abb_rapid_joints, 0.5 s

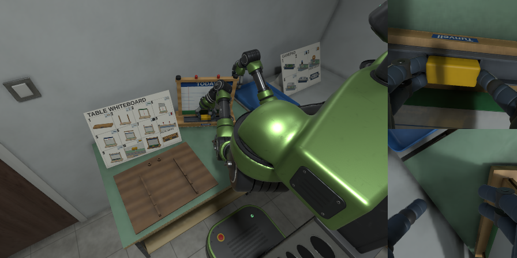R joints 7 36 89 -5 -82 -163, 723 -290 171, 11 10 -99, -92 38 -6, 60, tips 0 -39 145, 12 37 146, -12 38 146. L joints -31 37 70 -41 -99 -92, 654 -38 67, 14 -7 -99, 45 90 0, 55, tips 0 36 145, 12 -36 146, -12 -36 147. Torso joints 539. Base. Camera -45 468 874, 58 -35 -73, -51 -86 1
T_ROB_R: MoveAbsJ [6.5,36.4,89.3,-5.1,-81.6,-163.2], vmax, fine, tool0;
T_ROB_R: g_MoveTo 59.7;
T_ROB_R: Set_thumb [0.0,-39.0,145.4];
T_ROB_R: Set_index [11.5,37.4,146.4];
T_ROB_R: Set_middle [-11.5,38.0,146.3];
T_ROB_L: MoveAbsJ [-31.1,37.0,70.3,-41.4,-99.3,-92.1], vmax, fine, tool0;
T_ROB_L: g_MoveTo 55.0;
T_ROB_L: Set_thumb [0.0,36.3,145.3];
T_ROB_L: Set_index [11.5,-35.8,146.5];
T_ROB_L: Set_middle [-11.5,-35.8,146.5];
Set_torso [539.1];
Set_base [0.0,0.0,0.0];

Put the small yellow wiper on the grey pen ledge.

T_ROB_R: g_MoveTo 60.2;
T_ROB_R: Set_thumb [0.0,-38.8,145.4];
T_ROB_R: Set_index [11.5,37.7,146.4];
T_ROB_R: Set_middle [-11.5,37.8,146.1];
T_ROB_L: MoveAbsJ [-31.2,37.0,69.9,-41.4,-99.1,-91.8], vmax, fine, tool0;
T_ROB_L: g_MoveTo 67.6;
T_ROB_L: Set_thumb [0.0,44.2,145.5];
T_ROB_L: Set_index [11.5,-43.0,146.5];
T_ROB_L: Set_middle [-11.5,-43.1,146.6];
